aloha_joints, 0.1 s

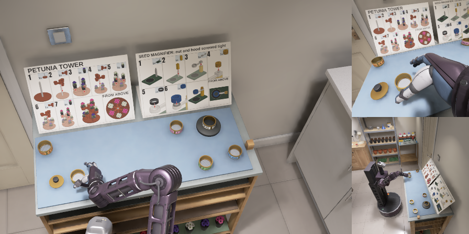R joints 135 10 -117 128 -129 57 -5, 434 129 86, 24 69 -68, 95 -32 0, 81, tips 13 -11 103, 20 89 104, 5 90 105, -9 34 56, -18 33 50. Torso joints 459. Base. Camera -326 -176 1551, 58 -3 -81, 1 -100 5
[2.358, 0.176, -2.035, 2.226, -2.254, 0.993, -0.087, 1.00, 0.013, -0.011, 0.103, 0.020, 0.089, 0.104, 0.005, 0.090, 0.105, -0.009, 0.034, 0.056, -0.018, 0.033, 0.050, 0.459, 0.000, 0.000, 0.000]

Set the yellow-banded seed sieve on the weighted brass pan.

[2.290, 0.175, -2.051, 2.205, -2.317, 1.011, -0.086, 1.00, 0.013, -0.010, 0.103, 0.020, 0.089, 0.104, 0.005, 0.090, 0.105, -0.009, 0.034, 0.056, -0.018, 0.033, 0.050, 0.459, 0.000, 0.000, 0.000]
